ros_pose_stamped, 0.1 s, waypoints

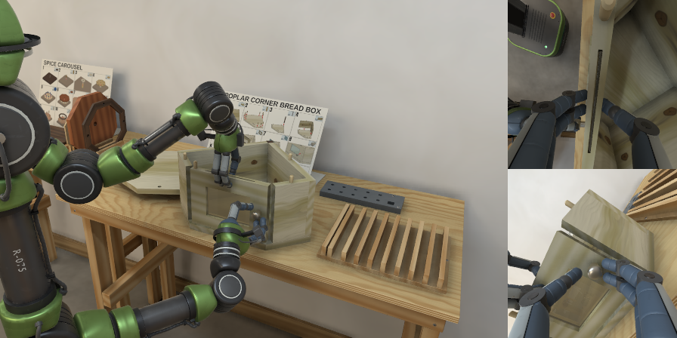R 610 -219 101, 96 27 -1, 15 -57 -81, 29, tips 0 -23 145, 12 22 146, -12 22 146. L 620 -117 165, 0 0 -100, 96 28 0, 13, tips 0 17 145, 12 -13 147, -12 -13 146. Base. Camera -91 -815 654, 69 59 -42, 66 -75 2
right_pose: {position: {x: 0.6101, y: -0.2187, z: 0.1007}, orientation: {x: -0.671, y: 0.235, z: -0.578, w: 0.401}}
right_gripper: {position: 0.0286}
right_thumb: {thumb_x: 0.0000, thumb_y: -0.0235, thumb_z: 0.1451}
right_index: {index_x: 0.0115, index_y: 0.0220, index_z: 0.1462}
right_middle: {middle_x: -0.0115, middle_y: 0.0224, middle_z: 0.1465}
left_pose: {position: {x: 0.6204, y: -0.1170, z: 0.1647}, orientation: {x: -0.599, y: -0.800, z: 0.000, w: 0.001}}
left_gripper: {position: 0.0135}
left_thumb: {thumb_x: 0.0000, thumb_y: 0.0171, thumb_z: 0.1451}
left_index: {index_x: 0.0115, index_y: -0.0134, index_z: 0.1467}
left_middle: {middle_x: -0.0115, middle_y: -0.0134, middle_z: 0.1459}
base: {forward: 0.0000, left: 0.0000, turn_left: 0.000}

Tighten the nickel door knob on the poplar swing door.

right_pose: {position: {x: 0.6101, y: -0.2184, z: 0.0988}, orientation: {x: -0.693, y: -0.162, z: -0.702, w: 0.038}}
right_gripper: {position: 0.0283}
right_thumb: {thumb_x: 0.0000, thumb_y: -0.0239, thumb_z: 0.1451}
right_index: {index_x: 0.0115, index_y: 0.0221, index_z: 0.1462}
right_middle: {middle_x: -0.0115, middle_y: 0.0218, middle_z: 0.1464}
left_pose: {position: {x: 0.6205, y: -0.1171, z: 0.1660}, orientation: {x: -0.603, y: -0.798, z: 0.000, w: 0.000}}
left_gripper: {position: 0.0000}
left_thumb: {thumb_x: 0.0000, thumb_y: 0.0021, thumb_z: 0.1401}
left_index: {index_x: 0.0115, index_y: 0.0007, index_z: 0.1413}
left_middle: {middle_x: -0.0115, middle_y: 0.0006, middle_z: 0.1399}
base: {forward: 0.0003, left: 0.0002, turn_left: 0.000}
